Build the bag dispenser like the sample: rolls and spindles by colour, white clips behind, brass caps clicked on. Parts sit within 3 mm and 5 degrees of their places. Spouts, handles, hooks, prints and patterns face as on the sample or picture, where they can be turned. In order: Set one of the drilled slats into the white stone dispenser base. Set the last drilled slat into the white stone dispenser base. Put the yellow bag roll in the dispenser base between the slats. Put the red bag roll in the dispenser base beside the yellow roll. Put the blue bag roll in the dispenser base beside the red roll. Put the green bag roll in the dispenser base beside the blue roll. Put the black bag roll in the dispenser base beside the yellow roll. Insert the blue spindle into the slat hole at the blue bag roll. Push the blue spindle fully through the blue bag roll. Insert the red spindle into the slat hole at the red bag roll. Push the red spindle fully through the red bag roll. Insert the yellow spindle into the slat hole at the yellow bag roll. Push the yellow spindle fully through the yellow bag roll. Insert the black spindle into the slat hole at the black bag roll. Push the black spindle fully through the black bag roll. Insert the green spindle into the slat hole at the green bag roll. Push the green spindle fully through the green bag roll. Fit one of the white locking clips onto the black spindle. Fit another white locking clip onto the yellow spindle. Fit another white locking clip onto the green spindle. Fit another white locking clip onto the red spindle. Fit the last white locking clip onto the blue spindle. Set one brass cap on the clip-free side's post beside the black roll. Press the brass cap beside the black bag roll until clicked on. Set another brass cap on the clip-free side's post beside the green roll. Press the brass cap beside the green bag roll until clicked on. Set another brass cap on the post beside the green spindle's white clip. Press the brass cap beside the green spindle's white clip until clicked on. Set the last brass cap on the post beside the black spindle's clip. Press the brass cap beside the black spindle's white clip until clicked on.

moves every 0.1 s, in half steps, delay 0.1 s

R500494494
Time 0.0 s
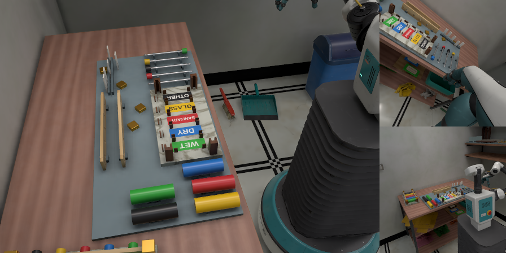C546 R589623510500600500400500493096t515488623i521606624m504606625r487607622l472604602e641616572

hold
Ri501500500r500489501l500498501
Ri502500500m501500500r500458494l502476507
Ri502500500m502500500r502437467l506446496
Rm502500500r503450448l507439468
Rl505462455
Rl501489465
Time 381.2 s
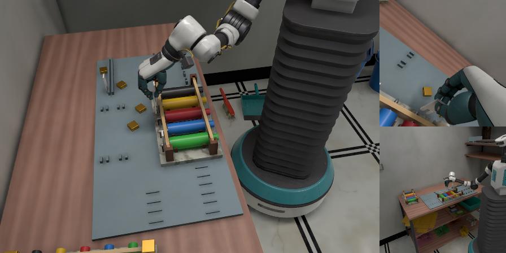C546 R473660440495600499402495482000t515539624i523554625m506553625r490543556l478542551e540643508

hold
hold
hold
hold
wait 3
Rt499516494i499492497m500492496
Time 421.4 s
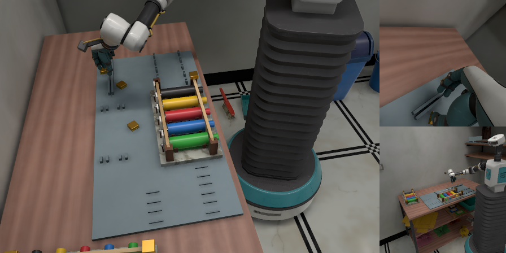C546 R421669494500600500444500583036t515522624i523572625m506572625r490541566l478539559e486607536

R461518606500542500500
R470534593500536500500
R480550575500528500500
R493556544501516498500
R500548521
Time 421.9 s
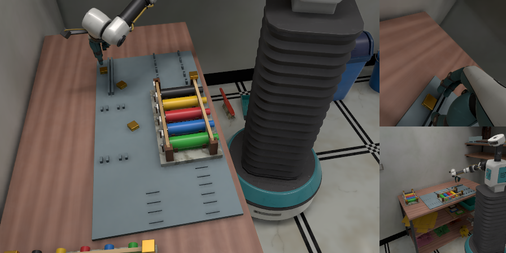C546 R413678514500600499469501595036t515522624i523572625m506572625r490541566l478539559e488611534

R507526504502502501500
hold
R506496500
hold
hold
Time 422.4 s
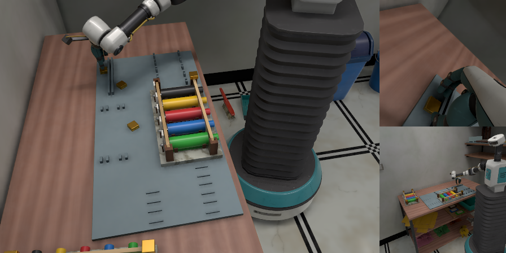C546 R413683515500600500471500596036t515522624i523572625m506572625r490541566l478539559e490616532

hold
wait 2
R507492504
hold
R506492502
hold
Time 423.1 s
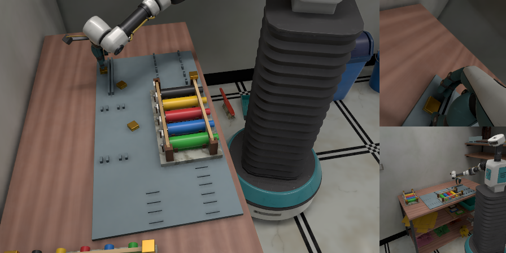C546 R413683516500600500471500596036t515522624i523572625m506572625r490541566l478539559e490615533

hold
hold
R506504502
R507516504
R507526504
R507530504
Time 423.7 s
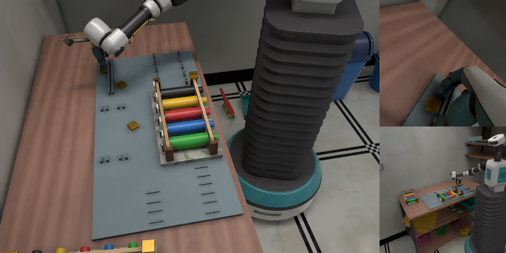C546 R413686516500600500471500596036t515522624i523572625m506572625r490541566l478539559e491618531

R506524502
R504512501t500504500i500495500m500496500
R504502501
R507500501i500495500m500496500
Rt500503500i500495500m500496500
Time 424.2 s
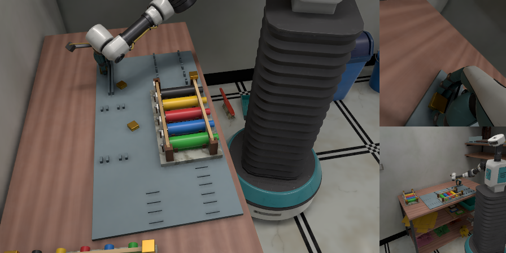C546 R413691516500600500471500596029t515525624i523568625m506568625r490541566l478539559e493621527

Rt500498500i501500500m500496500
Rt500499500i500499500m500501500
Rt501510498i499495499m500497499r500500499l501500499
Rt502520495i499490497m500493497r500500497l501500497
Rt503525493i498487496m499489496
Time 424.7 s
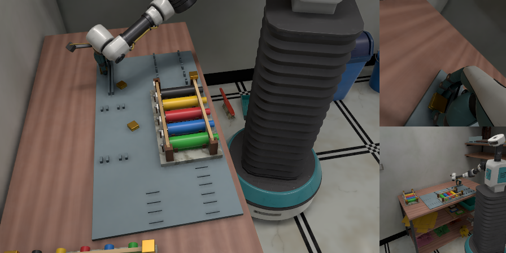C546 R413691516500600500471500596025t515527624i524566625m507567625r490541564l479539557e493621527

Rt502523493m499489496r500500497
R506482500t502524493i498486496m499488496r500500497l500500498
R505458497l500500498
R511432481500496500500t502524492r500500497l500501498
R521418457500488500500l500501498
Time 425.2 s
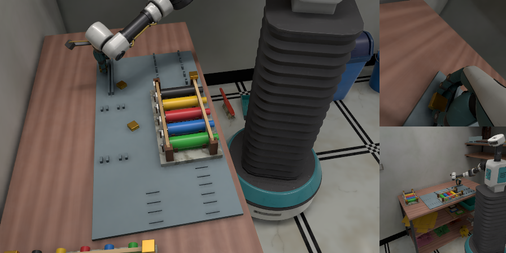C546 R414685515500600500470500595024t515527624i523566625m506566625r490540560l479540554e490616533

R536422431500482500500r500501497l500501498
R546438410500478497500
R550460398500476497500l500501498
R550476393500474497500r499501499
R551484391498474499500
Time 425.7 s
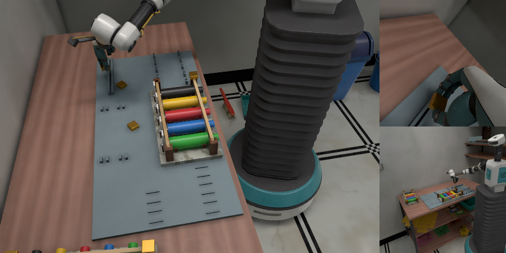C546 R425672490501600500451500587024t515527624i523566625m506566625r490542557l478541551e490615532

R553488392498474499500
R554488394500474500500r500501499
R557488394500472500500
R557488396500472500500
R559490398498472499500
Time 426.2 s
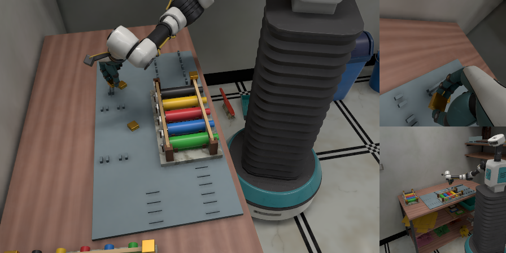C546 R436670466502600500433501575024t515527624i523566625m506566625r490543556l478542551e501630512

R560490399500474497500
R562488400501472498500
R565488403500470500500
R571488405498470499500
R575488409498470499500
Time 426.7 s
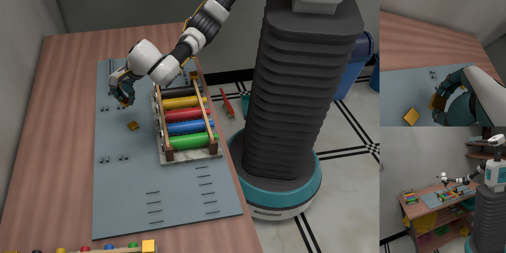C546 R452668440503600501417502556024t515527624i523566625m506566625r490543556l478542551e515636493

R580488413500468500500
R583488419500468500500
R589488421500466497500
R594488430500466497500
R600488436500464497500
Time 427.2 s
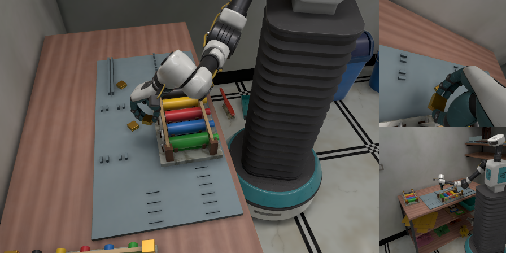C546 R476665418504600503404503527024t515527624i523566625m506566625r490543556l478542551e531638480

R605488448501464498500
R610488458500464500500
R614490469501464498500
R618490480501464498500
R613498489501466498500
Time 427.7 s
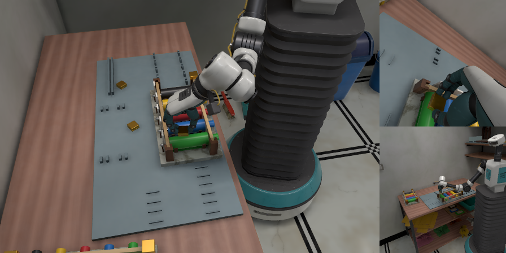C546 R503663408504600505400504496024t515527624i523566625m506566625r490543556l478542551e550643477

R602514498501470498500
R577530503501478498500
R544538504500488497500
R519532503498494499500
R506514502
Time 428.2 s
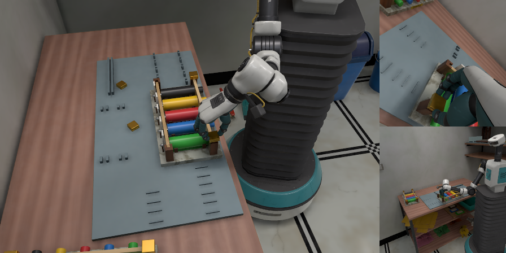C546 R517670408504600506402505482024t515527624i523566625m506566625r490543556l478542551e563648482

R504502501500500500500
hold
hold
Rt501524492i499487496
hold
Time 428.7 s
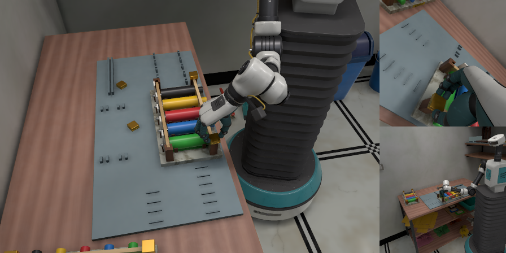C546 R517671408504600506402505482024t514527624i524566625m506566625r490543556l478542551e564648482

R500496503
R497498503
hold
hold
hold
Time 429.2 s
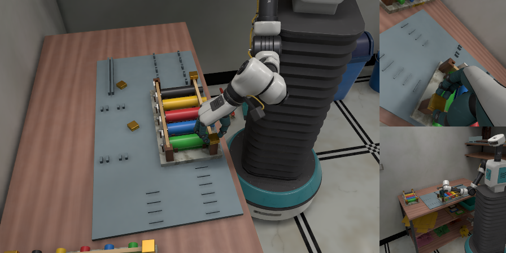C546 R516671408504600506402505482024t514527624i524565625m506566625r490543556l478542551e563648482

R499498502502504501500
R496500502504508501500
R496504502504508501500
R499506502
R503502503
R506500505t504524492m500487494
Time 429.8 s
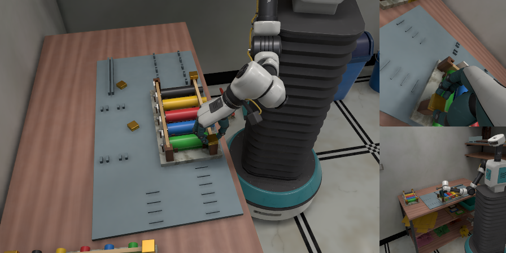C546 R515672408504600508401505486024t513527624i524565625m506566625r490543556l478542551e562647481

R508500509
R508500509
R506502508496500502500
R506502508492500506500
R505504507488500508500
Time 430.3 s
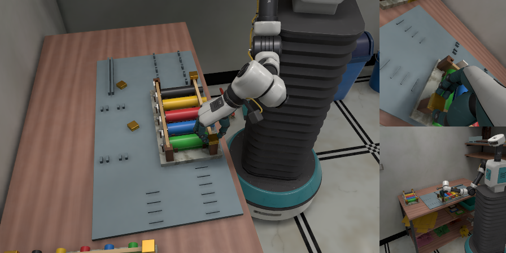C546 R516672409502600505401503486024t514527624i525565625m507566625r490543556l478542551e564648483

R506506505488500508500
hold
hold
R503508503
hold
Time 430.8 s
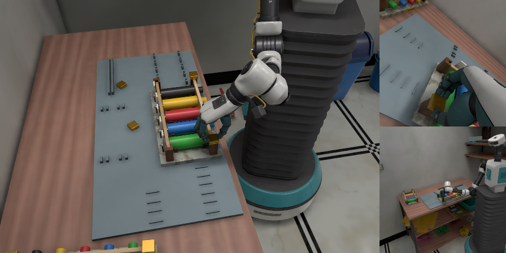C546 R516672409499600499401499486024t514527624i525565625m507566625r490543556l478542551e565650486

hold
R503500503t504524492m499488495
R503492503
R498486499508500497500
R497482495514500493500
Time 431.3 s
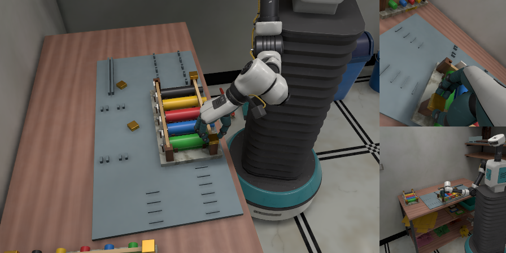C546 R516672409500600501401500486024t515527624i525565625m507566625r490543556l478542551e565649484

R497484495
R501492498
hold
hold
R502500501503498497500
R500506500505498494500
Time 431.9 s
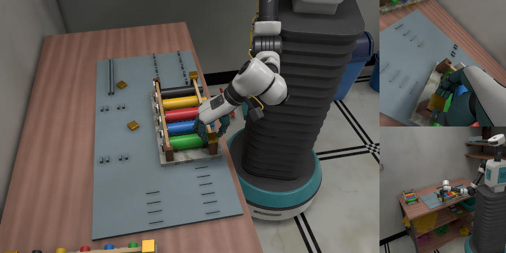C546 R516670409502600506401503486024t515527624i524565625m507566625r490543556l478542551e563647481

R500508500
R502508501
R505504504
R508500507
R508500509
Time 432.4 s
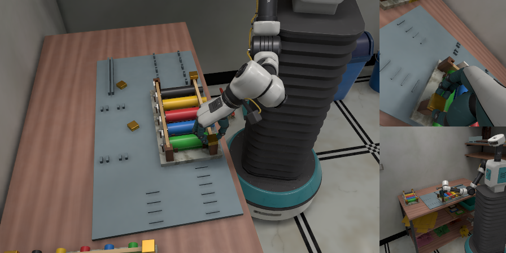C546 R516672409505600508401506486024t515527624i524565625m507566625r490543556l478542551e562647481

R506500508
R505502507496498505500
R505502507491500508500
R505504507489500509500
R505506504491500508500
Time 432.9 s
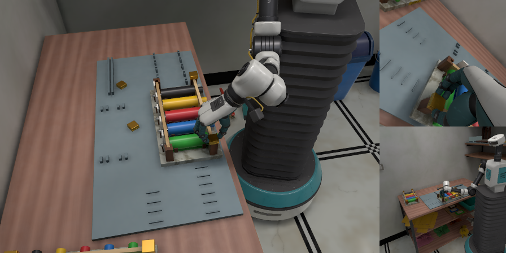C546 R516673409501600503401501485024t516527624i525565625m507566625r490543556l478542551e565649484

R505506504493500505500
hold
hold
R503498503
R502492501503500500500
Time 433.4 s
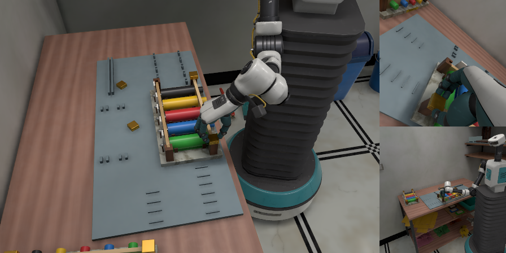C546 R516672410499600499401499485024t515527624i525566625m507566625r490543556l478542551e566650486

R497486497508500497500
R495482493511500494500
R497484495510500495500
hold
hold
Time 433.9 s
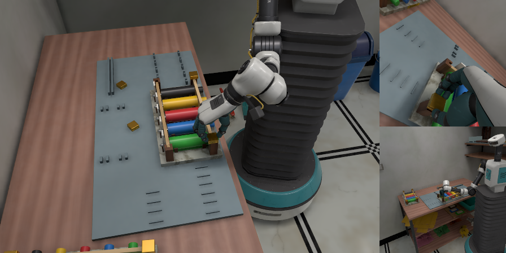C546 R516670409503600506401503485024t515527624i525565625m507566625r490543556l478542551e563648482

R502500501503502497500
R500504500505504494500
R498506499
R500508500
R505504504
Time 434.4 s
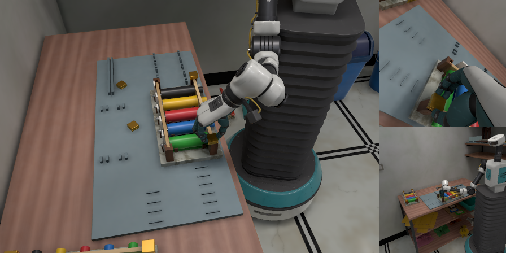C546 R515672408505599509401506487024t515527624i525565625m507566625r490543556l478542551e562647480

R506500508
R508500509
R506500508
R506500508497500503500
R505500507492500506500
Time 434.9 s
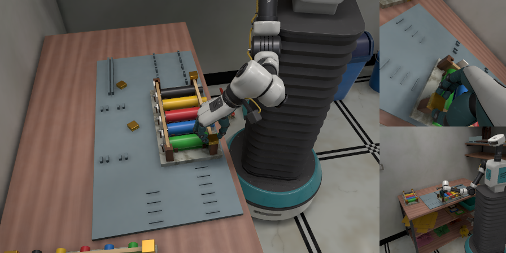C546 R516672409505600508401506487024t516527624i525566625m507566625r490543556l478542551e563648482

R505502507488500508500
R505504507488500508500
R503506505
hold
hold
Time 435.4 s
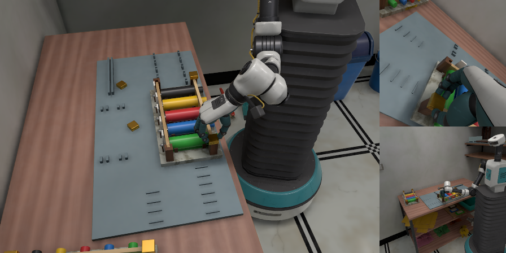C546 R516673410500600500401500487024t516527624i525566625m507566625r490543556l478542551e565650485

R503498503
R502490501
R498484499507500498500
R495480493511500494500
R497484495511500494500
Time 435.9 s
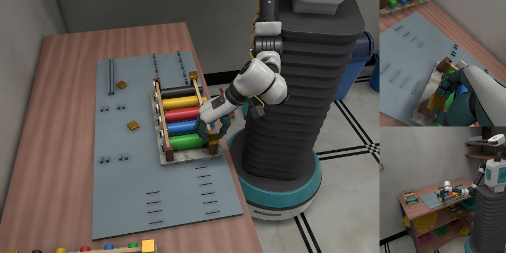C546 R516671409502600503401502487024t516527624i525566625m507566625r490543556l478542551e563648482

hold
hold
Rt501524492i497487496
hold
R502498501501500498500
R503504500504498495500
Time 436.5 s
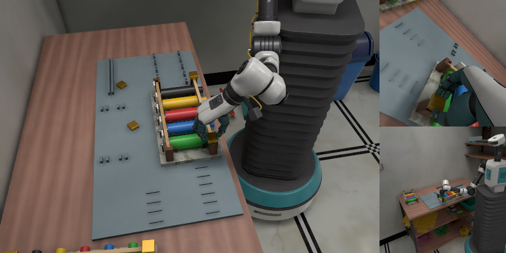C546 R515670409504600507401505487024t515527624i523566625m507566625r490543556l478542551e562647481

R501508498504498495500
R503510500
R503506503
R505502507
R506500508
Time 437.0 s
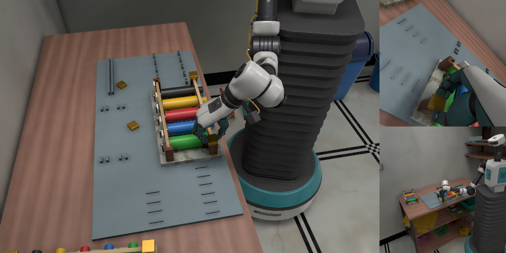C546 R515672409506599509401508486024t515527624i523566625m507566625r490543556l478542551e562647481

R508500509
R506500508499500502500
R506500508495500506500
R505500507491500508500
R503502505488500508500
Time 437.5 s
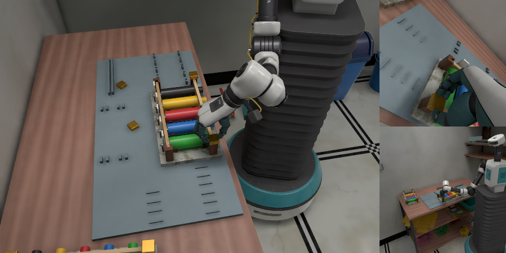C546 R516673410503600505401504486024t515526624i523565625m507566625r490543556l478542551e564649483

R503502505489500506500
R502502504
hold
hold
R500494503
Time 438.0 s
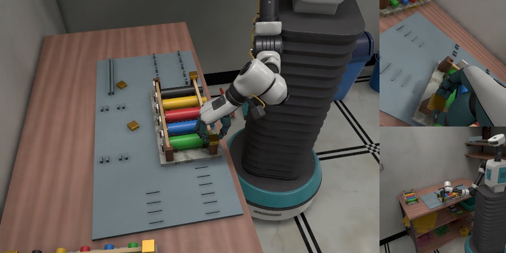C546 R516673410500600500401500486024t515526624i523565625m507565624r490543556l478542551e565650486

R500486503503500500500
R497482497508500497500
R495480493512500492500
R497484495
R501490498504500498500
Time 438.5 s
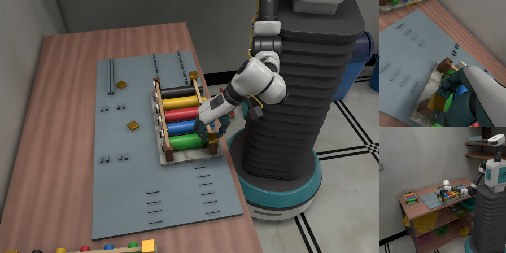C546 R515670409504600506401505486024t515526624i523565625m507565624r490543556l478542551e562647481

hold
R503496503500500500500
hold
hold
R500502500504500498500
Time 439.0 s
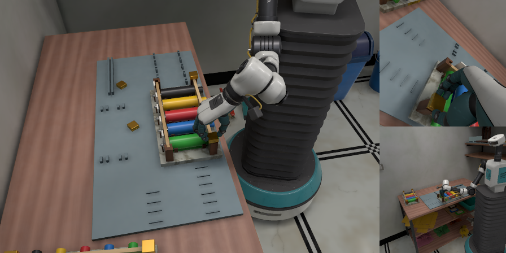C546 R516670409505600507401505486024t515526624i523565625m507565624r490543556l478542551e562647481

R500508500505498497500
R501510498
R503508500501500498500t501525492i499488497
R505504504
R506502508
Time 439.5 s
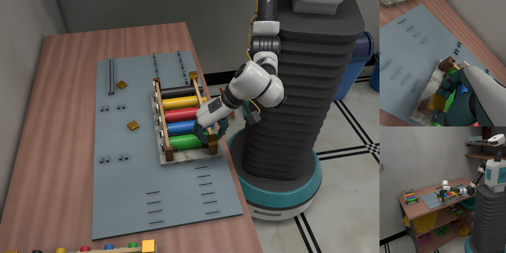C546 R516673409506599509401508486024t514527624i523565626m507566625r490543556l478542551e561647480

R508502509
R506500508
R505500507496500505500
R505500507492500506500
R505502507488500508500
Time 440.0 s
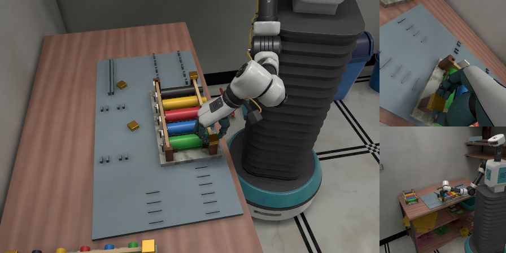C546 R516673410504600507401505485024t514526624i523565626m507566624r490543556l478542551e563648483

R503504505488500508500
Ri499489496m499489496
hold
R502502504500500500500
hold
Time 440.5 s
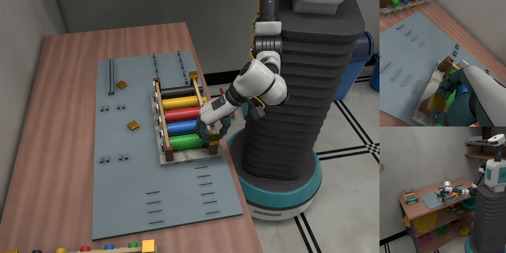C546 R516673410501600501401501485024t514526624i524565625m507565624r490543556l478542551e565650485

hold
R502494504
R500488503
R497482497507500495500
R495480493512500492500
R497484495
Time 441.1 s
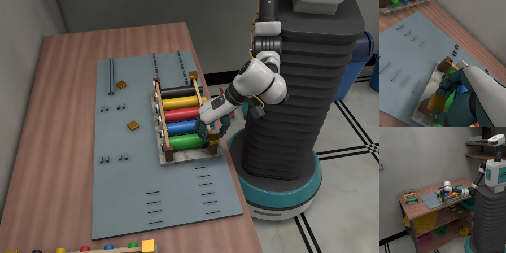C546 R516671409504600505401504485024t514526624i524565625m507566625r490543556l478542551e563648482

R501492498504500498500
hold
hold
hold
R500500500503500497500
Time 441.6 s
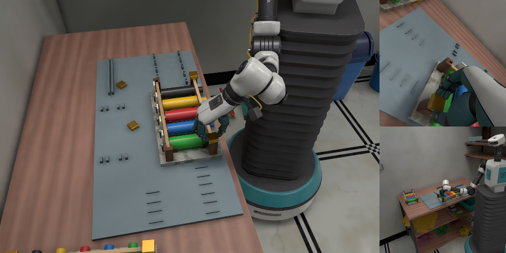C546 R516670409505600507401505485024t514526624i524565625m507566625r490543556l478542551e562647481

R498506499505500497500
R500508500
R502508501
R505504504500500500500
R506502508t503525491
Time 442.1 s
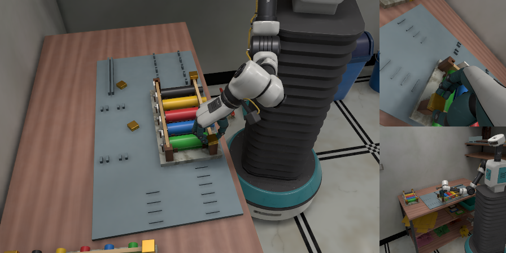C546 R515672409506599509401507486024t514526624i524565625m507566625r490543556l478542551e561647480

R508502509
R508502509
R506500508496500502500
R505500507492500506500
R505504507488500508500
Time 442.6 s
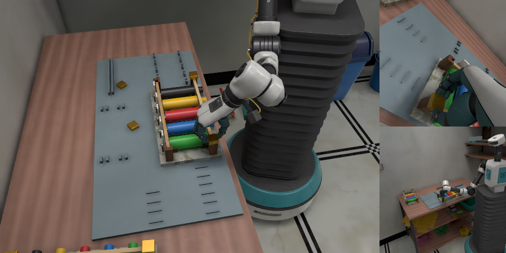C546 R516673410505600507401506485024t515527623i524566625m507567625r490543556l478542551e563648483

R505506504488500508500
R505506504492500506500
hold
hold
R503502503
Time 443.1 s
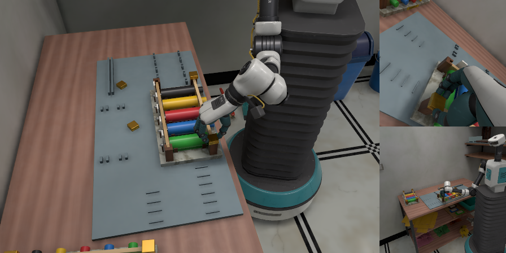C546 R516673410500600501401500485024t515528623i524566625m507567625r490543556l478542551e565650485

R505500504
hold
R507500504
R506502502
R506504502
